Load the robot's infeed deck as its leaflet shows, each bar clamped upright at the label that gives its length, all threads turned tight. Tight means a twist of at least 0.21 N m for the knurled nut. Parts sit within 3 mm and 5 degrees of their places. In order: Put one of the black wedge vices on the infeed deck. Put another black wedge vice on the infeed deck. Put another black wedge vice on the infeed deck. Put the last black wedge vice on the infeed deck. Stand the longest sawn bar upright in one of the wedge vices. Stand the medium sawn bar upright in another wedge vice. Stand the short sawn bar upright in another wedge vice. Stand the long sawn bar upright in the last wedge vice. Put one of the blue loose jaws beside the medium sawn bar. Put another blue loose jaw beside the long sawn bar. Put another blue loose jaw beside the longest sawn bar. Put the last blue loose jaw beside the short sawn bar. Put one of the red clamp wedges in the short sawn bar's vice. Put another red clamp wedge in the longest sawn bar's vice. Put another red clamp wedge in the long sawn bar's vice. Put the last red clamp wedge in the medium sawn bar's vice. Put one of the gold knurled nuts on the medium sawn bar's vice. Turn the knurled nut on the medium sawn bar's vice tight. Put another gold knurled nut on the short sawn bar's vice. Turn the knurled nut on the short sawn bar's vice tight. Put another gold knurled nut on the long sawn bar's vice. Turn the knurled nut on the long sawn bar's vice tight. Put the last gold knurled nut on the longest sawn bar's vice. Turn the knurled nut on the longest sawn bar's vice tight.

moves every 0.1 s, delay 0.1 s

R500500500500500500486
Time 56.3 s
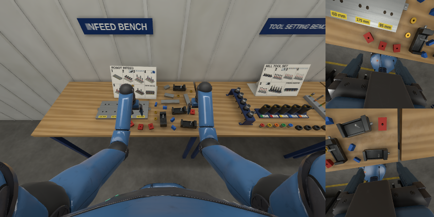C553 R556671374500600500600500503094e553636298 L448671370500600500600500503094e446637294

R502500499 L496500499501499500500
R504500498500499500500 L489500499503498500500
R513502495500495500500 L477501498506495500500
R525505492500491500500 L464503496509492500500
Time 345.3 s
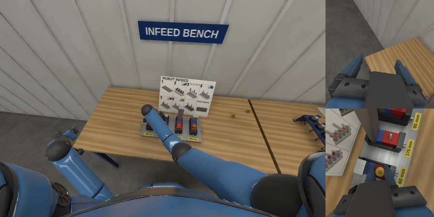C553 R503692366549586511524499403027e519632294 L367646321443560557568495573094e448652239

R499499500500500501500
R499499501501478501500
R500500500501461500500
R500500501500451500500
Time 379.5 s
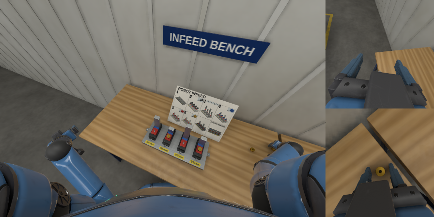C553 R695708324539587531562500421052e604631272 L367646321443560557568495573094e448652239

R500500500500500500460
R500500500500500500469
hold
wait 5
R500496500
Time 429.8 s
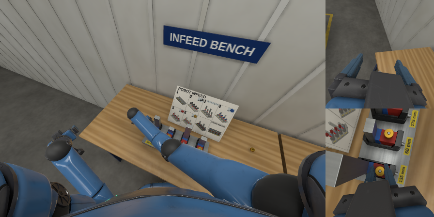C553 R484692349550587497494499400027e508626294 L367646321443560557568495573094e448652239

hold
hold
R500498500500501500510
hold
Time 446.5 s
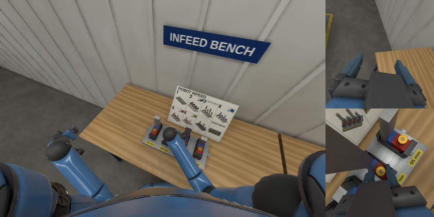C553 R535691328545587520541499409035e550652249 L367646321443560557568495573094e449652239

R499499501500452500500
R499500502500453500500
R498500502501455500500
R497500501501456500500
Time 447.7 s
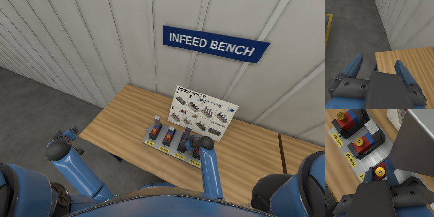C553 R532691329466587536573500568035e552650228 L367646321443560557568495573094e448652239

R501500500500522500500
R502500500500533499500
R502500500500538499500
R502500500500540500500
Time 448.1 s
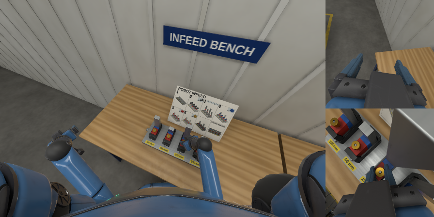C553 R532691329476587544588500548027e554649224 L367646321443560557568495573094e448652239

R502500499499541501500
R502500499499541501500
R501500499500542500500
R501500498500544500500
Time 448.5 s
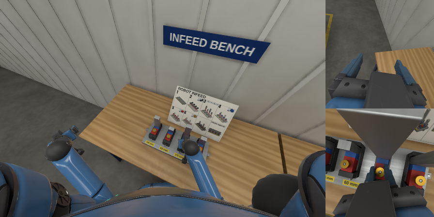C553 R533691329506587549599500488027e560650227 L367646321443560557568495573094e448652239

R501500498500546501500
R501500498500548501500
R500500498500549500500
R499500498500543500510
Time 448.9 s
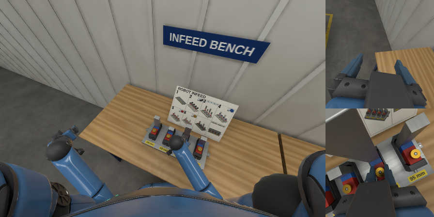C553 R534691329537587533568499427027e555652242 L367646321443560557568495573094e448652239

R499500498500533501508
R498499499501522501500
R498499499501510500500
R498499500500503501500
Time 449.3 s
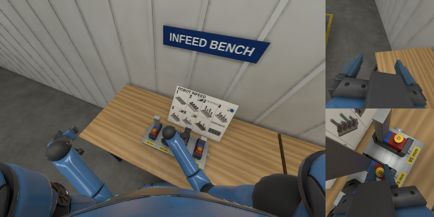C553 R535691328549586511523499403027e547652254 L367646321443560557568495573094e448652239

R498499500500500501500
hold
hold
hold
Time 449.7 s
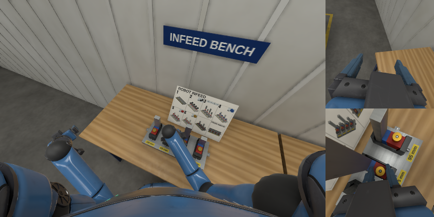C553 R535691328549587510521500402035e547652255 L367646321443560557568495573094e448652239

hold
hold
R500500500500490500500
R499500501500478500500
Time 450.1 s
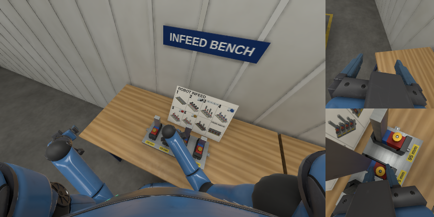C553 R534691328549587510521500402035e547652254 L367646321443560557568495573094e448652239

R499500502500466500500
R499500502500457500500
R499500501501453501500
R499500501501452501500
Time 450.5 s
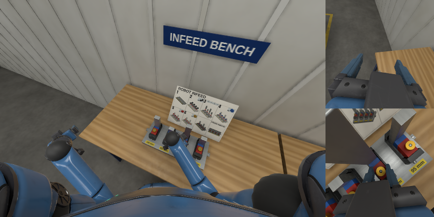C553 R534691329538587531564499423035e554652243 L367646321443560557568495573094e448652239

R498500501500453500500
R497499501500456500500
R498499501501458500500
R498500500501459500500
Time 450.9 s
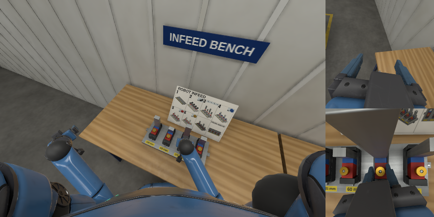C553 R533691329508587548599500483035e560650228 L367646321443560557568495573094e448652239

R498500499500459500500
R498500500500459500500
R498500500501461500465
R498500499501467500500
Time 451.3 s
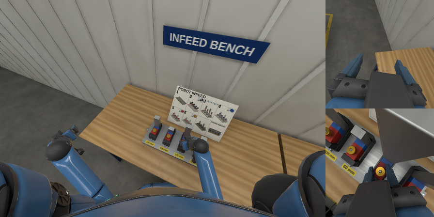C553 R532691329478587544590501543035e554649224 L367646321443560557568495573094e448652239

R499500499500476500500
R500499500500495500500
R501500500500515499500
R501500501500530499500
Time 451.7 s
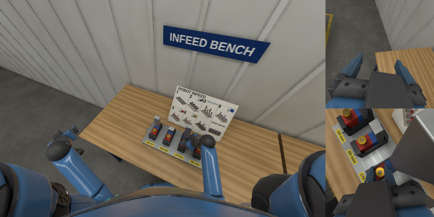C553 R532691328464586536572501570027e551650228 L367646321443560557568495573094e448652239

R502500500499537500500
R502500500499539500500
R502500500499540500500
R502500499500541500500
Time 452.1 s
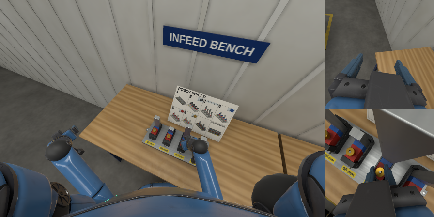C553 R533691329488587548597500525027e557649224 L367646321443560557568495573094e448652239

R501500499500542500500
R501500499500543501500
R501500498500545501500
R501500498500547501500
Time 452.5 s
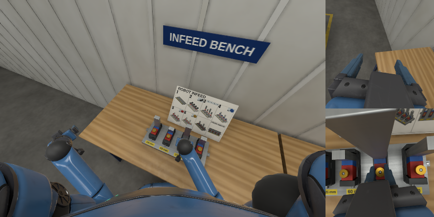C553 R534691329519587546593499462027e559651232 L367646321443560557568495573094e448652239

R500501498500549501500
R500500497500547500510
R499500498500537500508
R498500499500525501500
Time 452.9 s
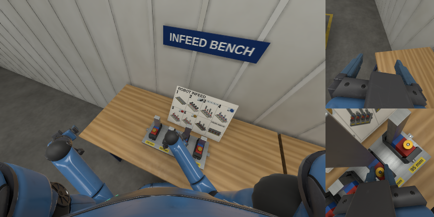C553 R535691328545587522545499411027e550652249 L367646321443560557568495573094e448652239

R498500500501505501500
R500500500500484500500
R500500500500467500500
R500500501500456501500
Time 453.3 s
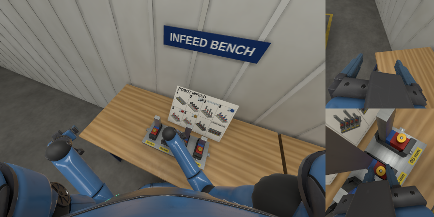C553 R535691328547587518536499407035e549652251 L367646321443560557568495573094e449652239

R499500501500452501500
R498499501501453500500
R498499502501454500500
R498500501500455500500
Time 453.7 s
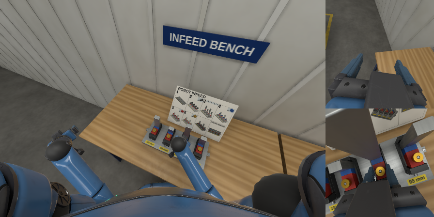C553 R533691329524587543587500451035e558651235 L367646321443560557568495573094e448652239

R498500500500458500500
R498500500501459500500
R498500500501460500500
R498500500500460500500
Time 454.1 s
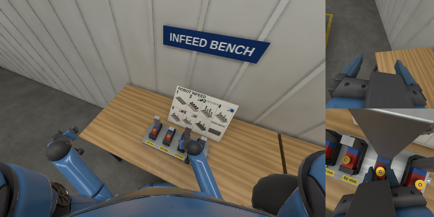C553 R533691329493587549599501514035e558649224 L367646321443560557568495573094e448652239

R498500499500461500465
R498500499500466500500
R499500499500475500500
R499499500500495500500
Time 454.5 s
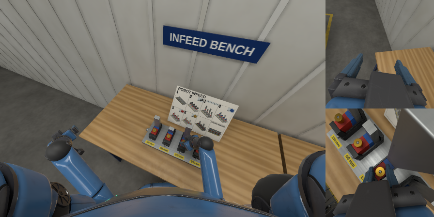C553 R532691329467587538576501565028e552650227 L367646321443560557568495573094e448652239

R500499501500516499500
R501500501500530499500
R501500501500537500500
R502500501500539500500
